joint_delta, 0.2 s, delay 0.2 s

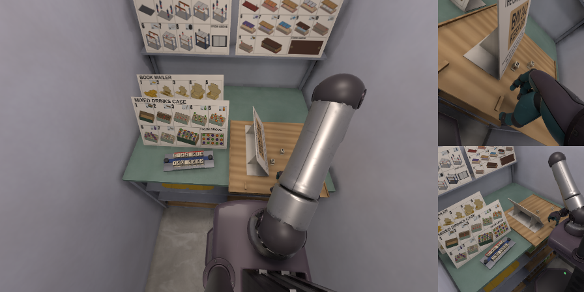R joints 22 54 -26 144 134 61 -172, 293 -132 67, 0 0 -100, 100 0 0, 35, tips 15 12 125, 15 81 126, 6 43 74, -10 40 65, -22 39 59. Torso joints 820. Base. Head 3 57. Camera 11 156 842, 54 3 -84, 5 -100 0

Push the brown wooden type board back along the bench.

R493537502489520523495501t500500500i500500500m500500500r500500499l500500500 B500500500
